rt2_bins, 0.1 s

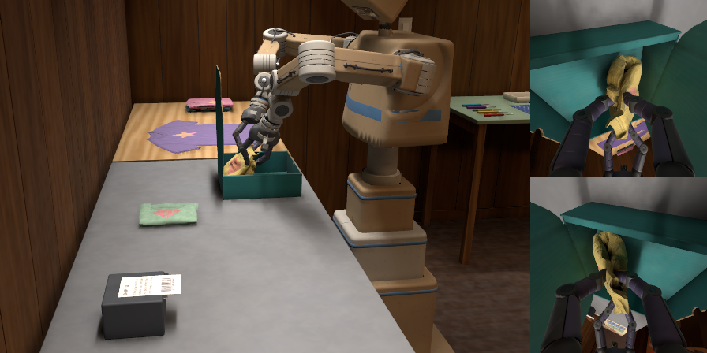R 440 -86 97, 31 42 -85, -94 0 -34, 2, tips 0 -19 145, 0 -1 144. L 438 40 97, 30 -42 -85, 94 0 33, 1, tips 0 12 146, 0 -6 147. Base. Camera 639 1769 628, -13 -94 -32, -99 14 0

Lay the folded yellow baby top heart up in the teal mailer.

0 123 128 125 128 134 128 255 128 128 128 128 128 128 123 128 125 128 133 128 255 128 128 128 128 128 128 128 128 128
